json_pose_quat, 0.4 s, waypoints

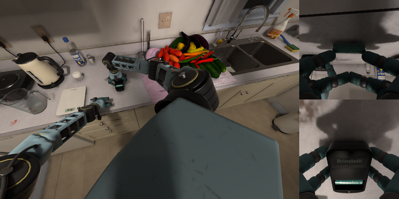R 567 -396 27, 8 -8 -99, -71 -70 0, 55, tips 22 -35 120, 19 36 121, -19 36 122, -19 -36 121. L 558 -210 27, 48 -60 -64, 78 63 0, 36, tips 19 25 109, 19 -27 111, -19 -4 107, -19 5 107. Camera 90 -62 615, 28 -46 -84, -86 -51 0
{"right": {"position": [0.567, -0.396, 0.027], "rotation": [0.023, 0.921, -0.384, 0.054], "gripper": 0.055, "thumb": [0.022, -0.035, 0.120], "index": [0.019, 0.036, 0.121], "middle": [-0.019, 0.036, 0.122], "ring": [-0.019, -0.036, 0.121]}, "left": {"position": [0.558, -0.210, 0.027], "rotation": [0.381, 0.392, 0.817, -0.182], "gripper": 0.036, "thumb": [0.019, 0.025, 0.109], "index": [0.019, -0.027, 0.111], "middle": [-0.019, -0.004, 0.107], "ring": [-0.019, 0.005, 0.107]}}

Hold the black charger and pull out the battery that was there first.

{"right": {"position": [0.567, -0.396, 0.026], "rotation": [0.023, 0.921, -0.385, 0.056], "gripper": 0.041, "thumb": [0.018, -0.006, 0.109], "index": [0.021, -0.009, 0.094], "middle": [-0.017, -0.009, 0.093], "ring": [-0.017, 0.009, 0.094]}, "left": {"position": [0.559, -0.210, 0.025], "rotation": [0.381, 0.391, 0.818, -0.181], "gripper": 0.021, "thumb": [0.019, 0.015, 0.104], "index": [0.019, -0.009, 0.099], "middle": [-0.019, 0.004, 0.099], "ring": [-0.019, -0.004, 0.099]}}
